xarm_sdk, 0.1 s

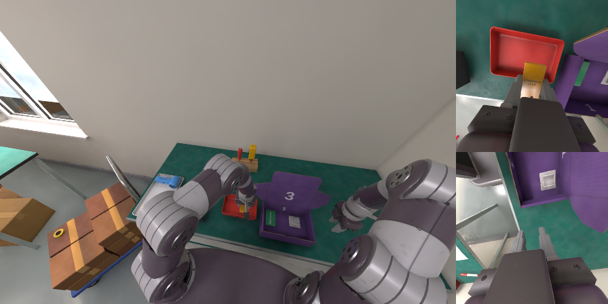R 355 -381 231, 1 -1 -100, 100 -1 1, 30. L 419 8 131, 16 1 -99, -1 -100 -1, 39. Base. Head 12 44. Camera 23 15 905, 70 14 -70, 20 -98 0
right.set_servo_cartesian([354.7, -380.8, 230.9, 179.7, 0.4, 89.4])
right.set_gripper_position(269)
left.set_servo_cartesian([419.2, 7.8, 130.5, -179.6, -9.2, -0.6])
left.set_gripper_position(353)
base.move(0.0, 0.0, 0.0)
head.move(11.6, 44.2)

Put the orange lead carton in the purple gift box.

right.set_servo_cartesian([354.8, -380.8, 230.8, 179.7, 0.5, 89.4])
left.set_servo_cartesian([421.3, -58.3, 130.7, -180.2, -9.1, -0.7])
left.set_gripper_position(336)
base.move(0.0, 0.1, 0.0)
head.move(11.7, 44.2)
